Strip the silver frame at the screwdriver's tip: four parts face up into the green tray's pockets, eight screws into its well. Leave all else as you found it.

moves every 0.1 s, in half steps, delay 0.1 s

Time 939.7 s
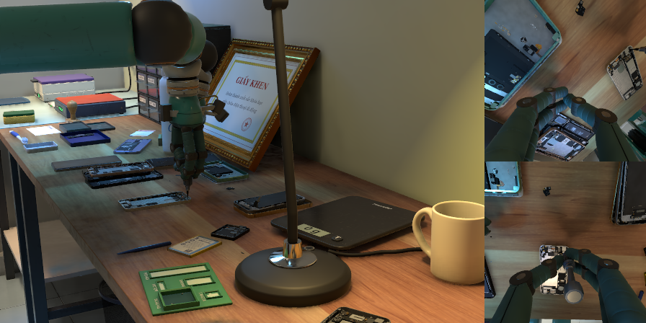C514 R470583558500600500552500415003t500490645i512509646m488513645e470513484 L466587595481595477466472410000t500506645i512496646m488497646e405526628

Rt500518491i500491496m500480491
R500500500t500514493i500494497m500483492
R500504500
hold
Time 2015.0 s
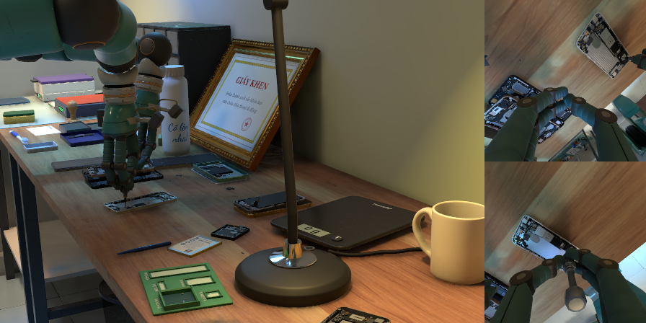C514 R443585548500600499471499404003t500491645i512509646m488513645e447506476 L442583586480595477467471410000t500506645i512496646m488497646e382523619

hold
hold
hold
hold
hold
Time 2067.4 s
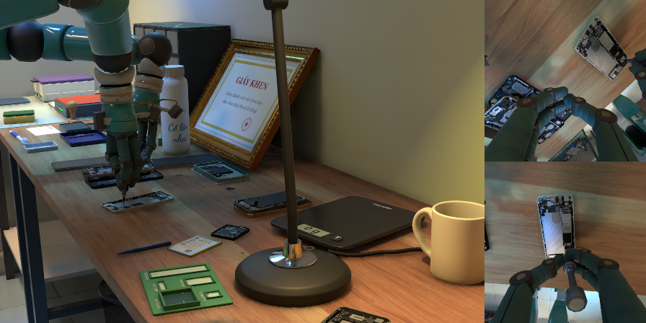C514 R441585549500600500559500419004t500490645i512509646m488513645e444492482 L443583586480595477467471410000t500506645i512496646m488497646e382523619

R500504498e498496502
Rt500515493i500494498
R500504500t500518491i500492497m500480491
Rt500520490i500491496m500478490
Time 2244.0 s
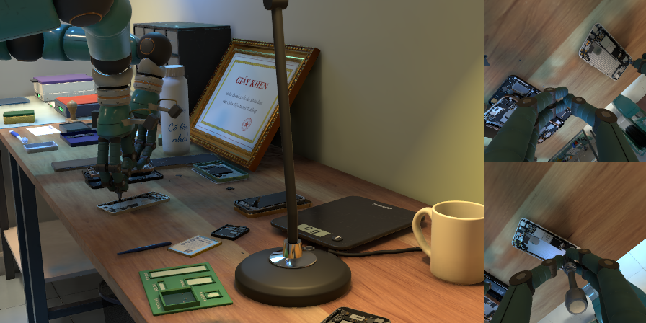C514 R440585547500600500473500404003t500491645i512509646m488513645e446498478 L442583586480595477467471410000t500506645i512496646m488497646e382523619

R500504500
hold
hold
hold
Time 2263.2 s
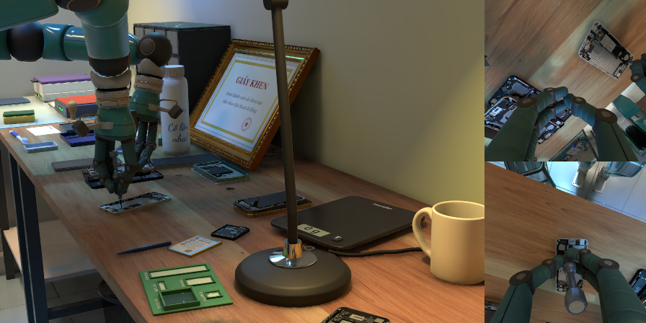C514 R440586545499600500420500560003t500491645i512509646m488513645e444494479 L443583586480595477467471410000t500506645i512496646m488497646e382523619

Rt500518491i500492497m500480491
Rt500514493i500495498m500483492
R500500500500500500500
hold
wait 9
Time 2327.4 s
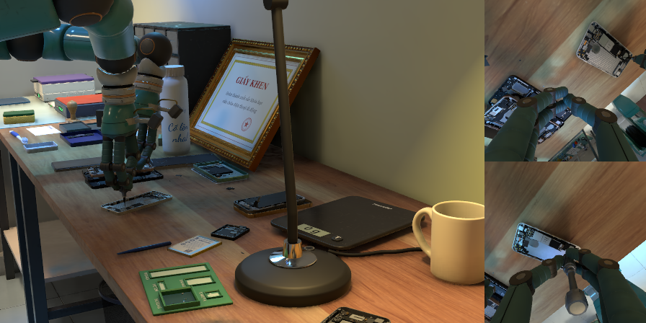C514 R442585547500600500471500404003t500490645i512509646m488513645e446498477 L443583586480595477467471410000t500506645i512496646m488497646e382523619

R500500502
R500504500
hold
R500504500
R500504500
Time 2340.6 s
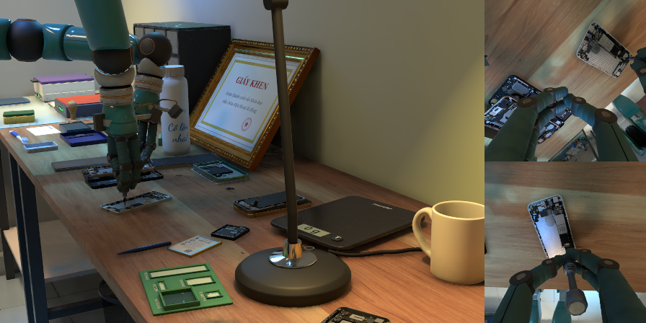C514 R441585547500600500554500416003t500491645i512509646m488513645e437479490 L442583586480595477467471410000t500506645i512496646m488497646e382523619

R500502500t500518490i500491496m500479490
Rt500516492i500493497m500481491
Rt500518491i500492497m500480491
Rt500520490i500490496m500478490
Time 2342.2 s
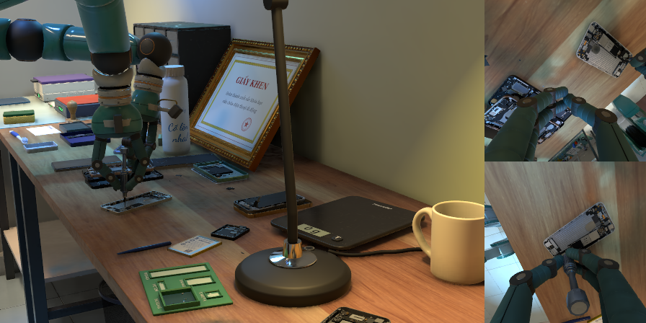C514 R440585547500600500591500543003t500491645i512509646m488513645e441486484 L442583586480595477467471410000t500506645i512496646m488497646e382523619

R501504496500428500500e505510493
R502504498500468500500
hold
R500504500500498500500
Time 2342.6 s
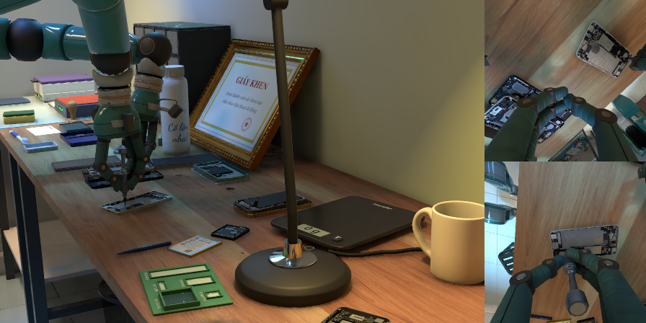C514 R440585547500600500572500569003t500491645i512509646m488513645e442487483 L442583586480595477467471410000t500506645i512496646m488497646e382523619

hold
hold
hold
hold
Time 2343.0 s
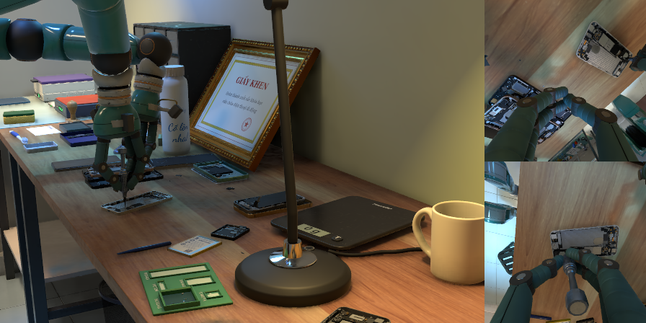C514 R440585547500600500572500570003t500491645i512509646m488513645e442487483 L442583586480595477467471410000t500506645i512496646m488497646e382523619

hold
hold
hold
hold
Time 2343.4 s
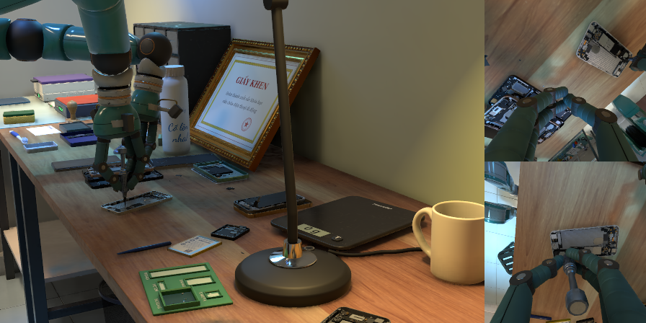C514 R440585547500600500572500570003t500491645i512509646m488513645e442487483 L442583586480595477467471410000t500506645i512496646m488497646e382523619

hold
hold
hold
R500504498500470500500
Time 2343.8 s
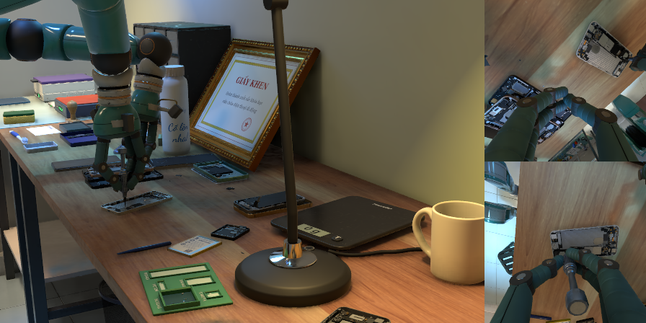C514 R440585547500600500572500570003t500491645i512509646m488513645e442487483 L442583586480595477467471410000t500506645i512496646m488497646e382523619

R500504498500438500500
R501504496498416500500
R501504496498404500500e505512493
R504504497500396500500
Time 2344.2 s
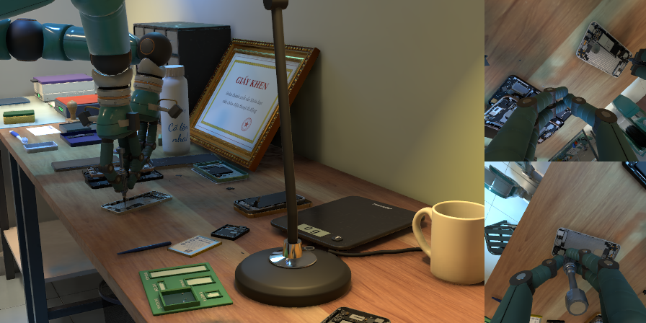C514 R440585546500600500524500597003t500491645i512509646m488513645e443490481 L442583586480595477467471410000t500506645i512496646m488497646e382523619

R504504497500394500500
R504504497498394500500e505514493
R504504497498396498500
R504504499500394500500e503510495
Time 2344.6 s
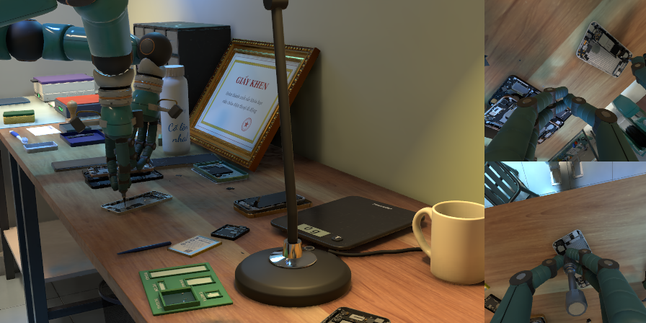C514 R441585546500600500450500586003t500491645i512509646m488513645e444492480 L442583586480595477467471410000t500506645i512496646m488497646e382523619

R504504499500402500500
R502504498500438500500
hold
hold
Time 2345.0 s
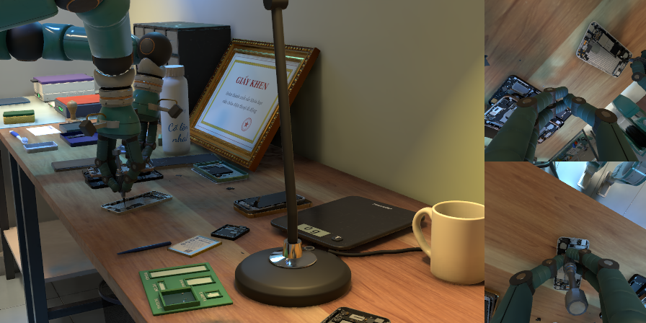C514 R441585546500600500416500555003t500491645i512509646m488513645e444494478 L442583586480595477467471410000t500506645i512496646m488497646e382523619

hold
hold
hold
hold
R500504500498498500500
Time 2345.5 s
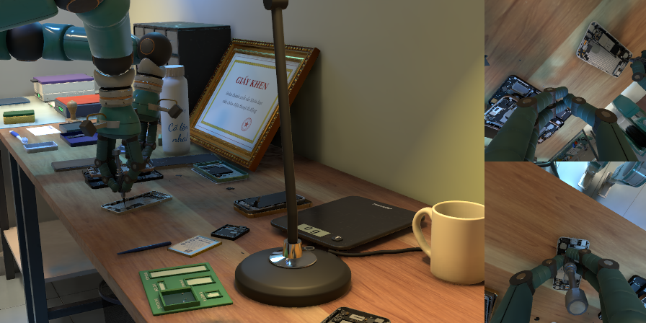C514 R441585546500600500416500554003t500491645i512509646m488513645e445494478 L442583586480595477467471410000t500506645i512496646m488497646e382523619

hold
hold
hold
hold
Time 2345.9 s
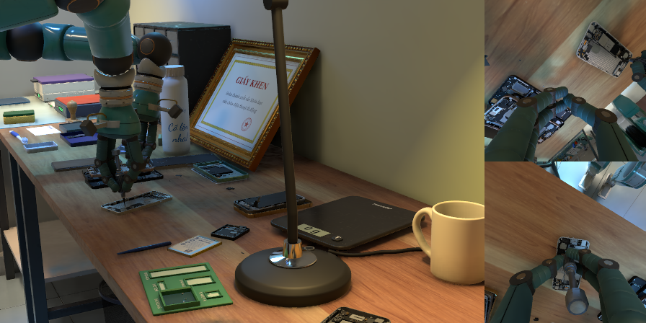C514 R441585546500600500416500553003t500491645i512509646m488513645e444494479 L442583586480595477467471410000t500506645i512496646m488497646e382523619

hold
R502496500
R502492500
Rt500518491i500491496m500480491
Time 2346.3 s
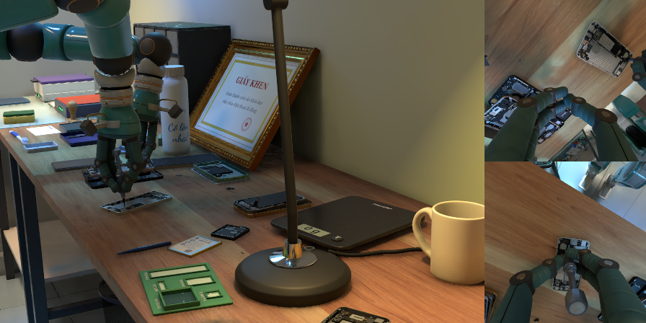C514 R441585545499600499416500554003t500491645i512509646m488513645e444494478 L443583586480595477467471410000t500506645i512496646m488497646e382523619

Rt500514494i500495498m500483493
R500500500
R500502500
R500504500
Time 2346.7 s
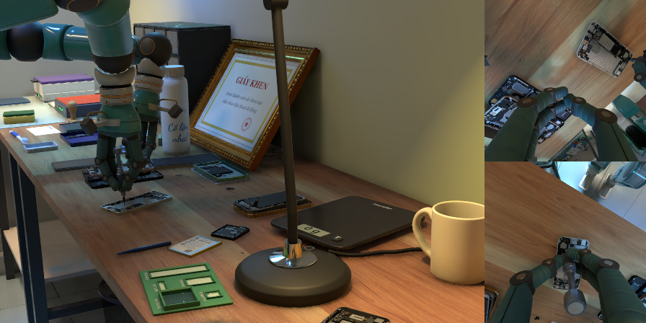C514 R441585546500600499416500554004t500490645i512509646m488513646e444494478 L443583586480595477467471410000t500506645i512496646m488497646e382523619

R500506500
hold
R500504500
hold
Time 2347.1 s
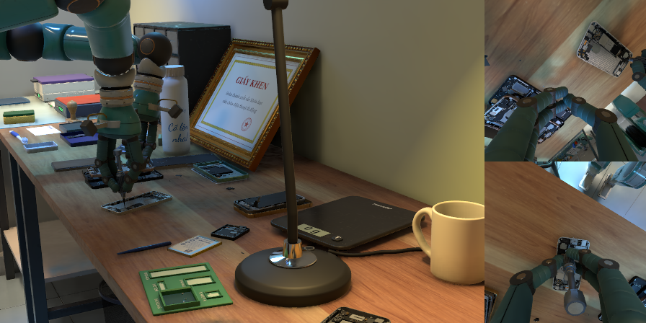C514 R441585546500600500416500554004t500490645i512509646m488513646e445494479 L443583586480595477467471410000t500506645i512496646m488497646e382523619

hold
Rt500517492i500493497m500481492
Rt500519490i500491496m500479490
Rt500521488i500489495m500478489
hold
Rt500520489
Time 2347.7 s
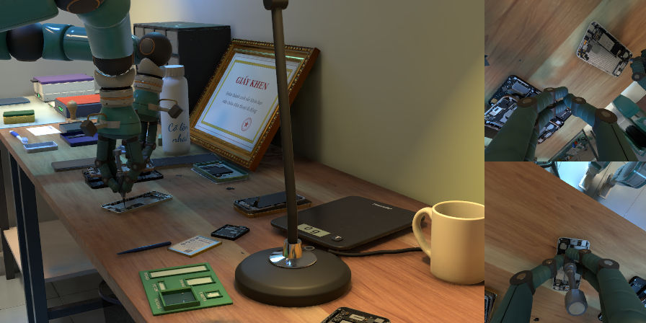C514 R441585546500600500416500554003t500491645i512509646m488513645e445494479 L442583586480595477467471410000t500506645i512496646m488497646e382523619

hold
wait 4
R500498500
R500494500
R502492500t500518491i500491497m500479491
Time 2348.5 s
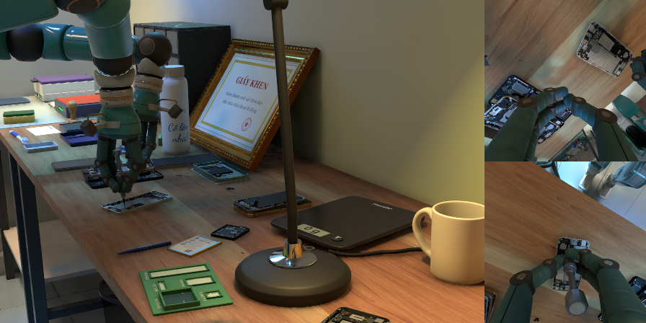C514 R441585546500600499416500554003t500491645i512509646m488513645e445494478 L443583586480595477467471410000t500506645i512496646m488497646e382523619

R502496500t500514493i500495498m500482492
hold
R500504500
R500504500
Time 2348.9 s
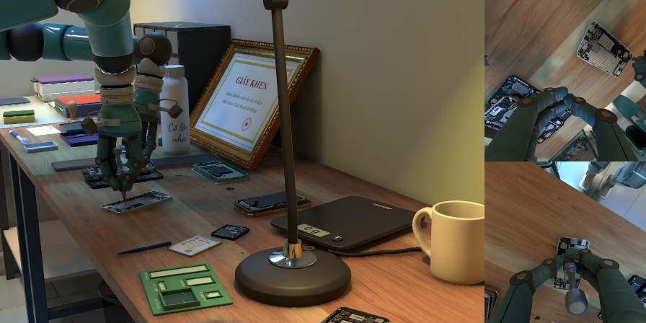C514 R442585545500600500416500554004t500491645i512509646m488513646e445494478 L443583586480595477467471410000t500506645i512496646m488497646e382523619

R500504500
R500504500
R500504500
Rt500515493i500493498
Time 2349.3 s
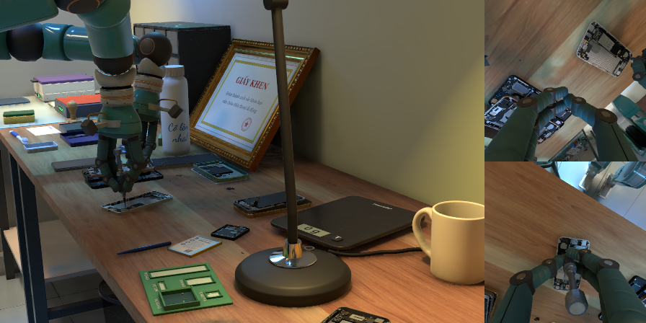C514 R442585546500600500416500554004t500491645i512509646m488513646e445494478 L443583586480595477467471410000t500506645i512496646m488497646e382523619

Rt500517492i500492497m500480491
Rt500519490i500490496m500478490
Rt500520489i500489495m500477489
hold
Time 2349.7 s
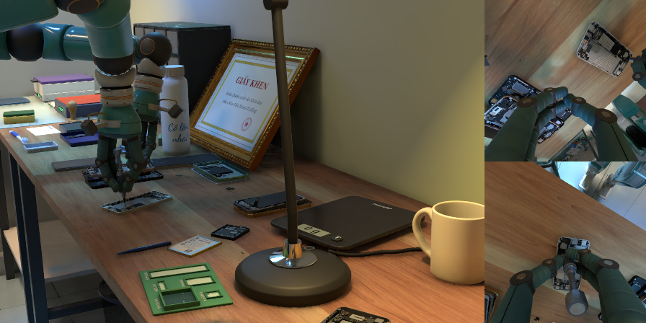C514 R442585546500600500416500554003t500491645i512509646m488513646e445494478 L442583586480595477467471410000t500506645i512496646m488497646e382523619

hold
hold
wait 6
R500504500500496500500
R502504500500476500500
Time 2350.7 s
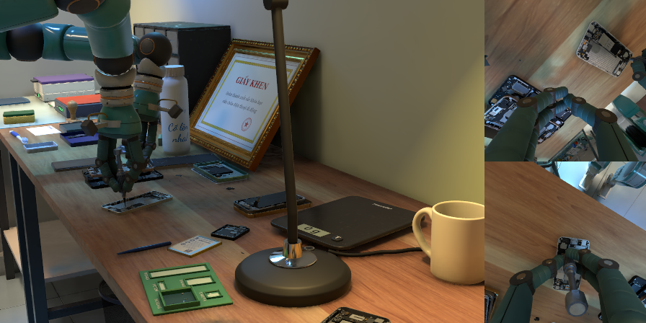C514 R442585546500600500416500554003t500491645i512509646m488513646e445494478 L442583586480595477467471410000t500506645i512496646m488497646e382523619

R504504499500452500500e500502500
R504504499500432500500
R502504502500418500500
R504504501500412500500e502508502
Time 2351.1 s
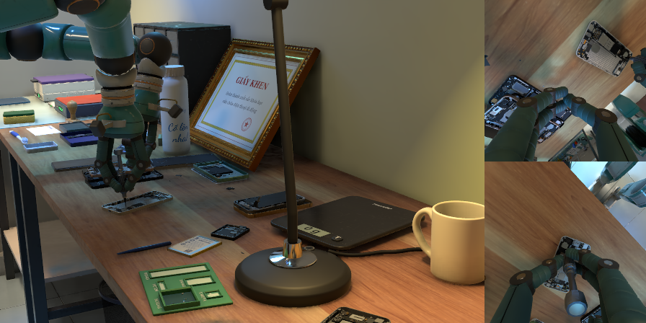C514 R442585546500600500402500518003t500491645i512509646m488513646e445496478 L442583586480595477467471410000t500506645i512496646m488497646e382523619

R504504501498412500500
R503504504498414500500
R501504504500412500500
R500504502500412500500e502508500
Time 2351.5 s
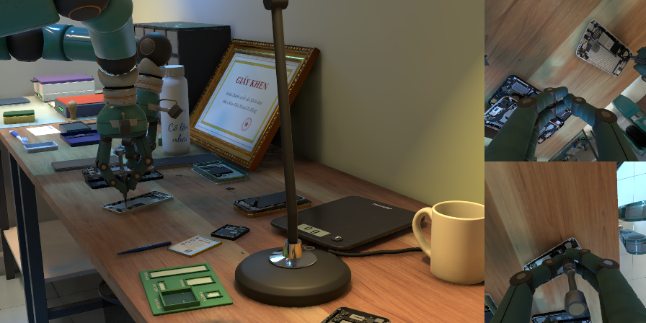C514 R443585546499600499407499463003t500491645i512509646m488513645e445497478 L442583586480595477467471410000t500506645i512496646m488497646e382523619

R500504502500412500500
R498504502500412500500
R498504502500418500500e501506504
R500504500500448500500
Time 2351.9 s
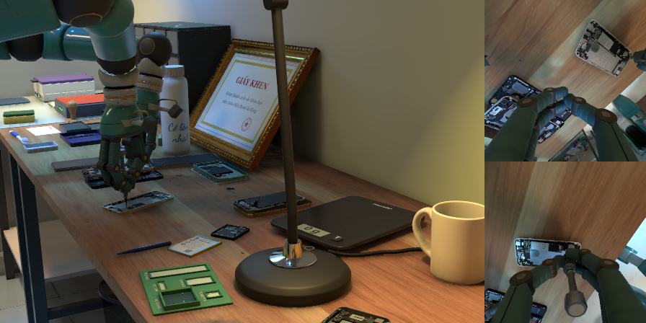C514 R443585547500600500454500411003t500491645i512509646m488513645e446499478 L442583586480595477467471410000t500506645i512496646m488497646e382523619

hold
R500504500500496500500
hold
hold
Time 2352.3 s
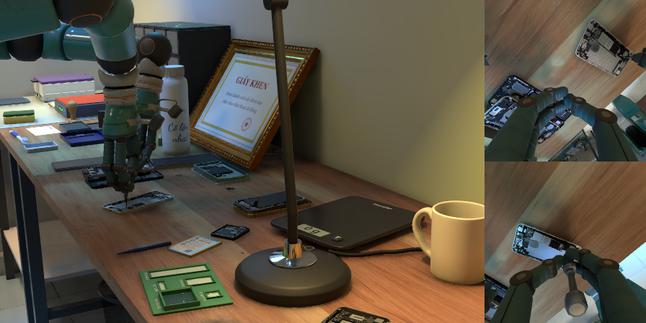C514 R443585547500600500469500405003t500491645i512509646m488513645e446499478 L442583586480595477467471410000t500506645i512496646m488497646e382523619

hold
hold
hold
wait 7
R500500500
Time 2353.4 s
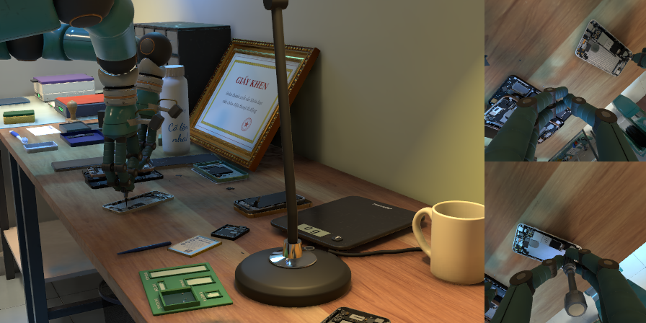C514 R443585547500600500469500405003t500491645i512509646m488513645e446499478 L442583586480595477467471410000t500506645i512496646m488497646e382523619

R500496500
R500496500
R502496500t500515493i500495498m500481492
R502500500t500514493m500482492
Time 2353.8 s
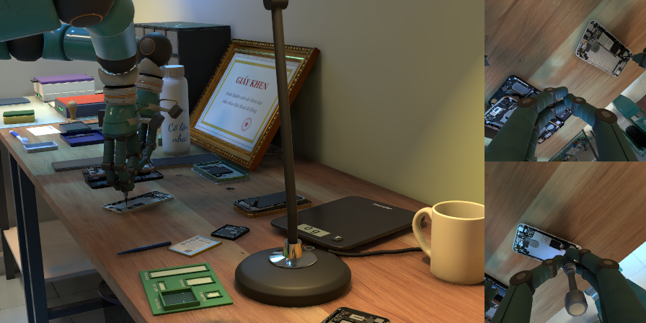C514 R443585547500600500469500405003t500491645i512509646m488513646e446498478 L443583586480595477467471410000t500506645i512496646m488497646e382523619

R500502502
R500504502
R500504500
R500504500
